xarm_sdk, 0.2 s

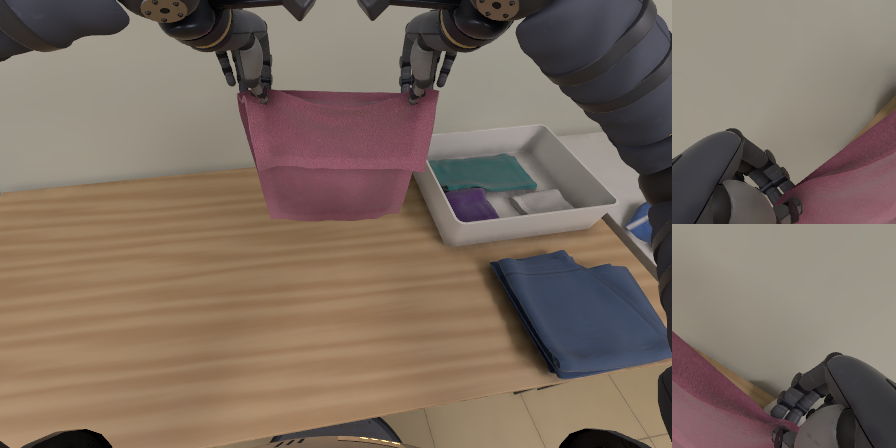R 535 -110 1255, 16 0 -99, 98 8 16, 3, tips 13 43 121, 21 60 125, 4 61 125, -13 58 122, -28 58 109. L 534 108 1258, 17 0 -99, -98 9 -17, 2, tips 19 -43 122, 19 -61 126, 4 -58 124, -13 -55 122, -28 -56 109. Base. Head 0 53. Camera 125 0 1485, 61 0 -80, 0 -100 0
right.set_servo_cartesian([535.4, -110.2, 1255.2, 171.0, 0.9, 94.3])
right.set_gripper_position(25)
right.move_thumb(12.6, 42.7, 121.5)
right.move_index(20.6, 59.8, 124.8)
right.move_middle(3.6, 61.3, 124.8)
right.move_ring(-12.9, 57.9, 122.2)
right.move_little(-28.0, 57.8, 109.3)
left.set_servo_cartesian([534.3, 107.5, 1258.0, -170.1, 0.9, -94.8])
left.set_gripper_position(18)
left.move_thumb(19.0, -42.7, 122.1)
left.move_index(19.1, -61.2, 125.6)
left.move_middle(3.6, -58.2, 124.5)
left.move_ring(-12.6, -54.5, 121.8)
left.move_little(-27.7, -55.9, 108.8)
base.move(0.0, 0.0, 0.0)
head.move(-0.1, 52.7)

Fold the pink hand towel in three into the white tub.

right.set_servo_cartesian([534.7, -110.9, 1255.0, 171.0, 0.9, 94.2])
right.set_gripper_position(0)
right.move_thumb(18.2, 63.6, 111.4)
right.move_index(20.1, 44.7, 118.9)
right.move_middle(4.0, 53.3, 121.6)
right.move_ring(-12.7, 56.2, 121.6)
left.set_servo_cartesian([534.5, 106.9, 1258.7, -170.1, 0.9, -95.3])
left.set_gripper_position(0)
left.move_thumb(19.0, -65.9, 110.2)
left.move_index(19.6, -42.4, 118.4)
left.move_middle(4.1, -52.0, 121.5)
left.move_ring(-12.6, -54.9, 121.7)
left.move_little(-27.6, -55.8, 108.8)
base.move(0.0, 0.0, -7.3)
head.move(-0.1, 52.8)
